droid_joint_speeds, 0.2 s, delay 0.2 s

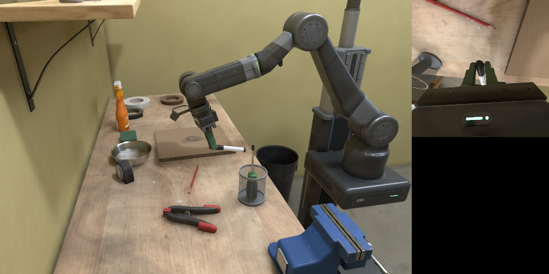R joints 92 49 58 6 91 -9, -5 -554 92, 11 29 -95, -99 -9 -14, 19. Torso joints 441. Camera 897 -739 568, -89 16 -44, 18 98 -1

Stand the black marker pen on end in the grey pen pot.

[0.05, -0.37, 0.24, 0.31, -0.30, -0.54, 1.00, 0.000]
